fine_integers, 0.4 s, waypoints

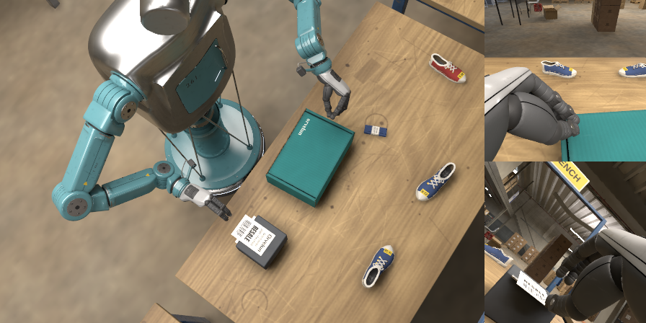R 416 -290 916, 79 0 -61, 61 0 79, 26, tips 15 26 124, 21 67 125, 4 67 125. L 515 142 964, 22 -61 -77, -94 -34 0, 0, tips 15 -42 124, 21 -52 126, 5 -50 125. Base. Camera 799 -419 2398, -28 19 -94, 80 59 -12
41607,-29009,91580,16755,16802,8232,2632,1543,2601,12414,2081,6738,12527,380,6728,12541,51459,14156,96371,21535,-15096,7830,0,1477,-4173,12440,2139,-5155,12583,470,-4975,12511,0,0,0

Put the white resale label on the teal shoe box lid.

44973,-28938,88482,16404,16468,8539,2659,1495,2577,12424,2079,6798,12557,381,6721,12544,51460,14160,96374,21532,-15095,7834,0,1501,-4507,12339,2064,-4853,12481,475,-4914,12477,-13,-5,0
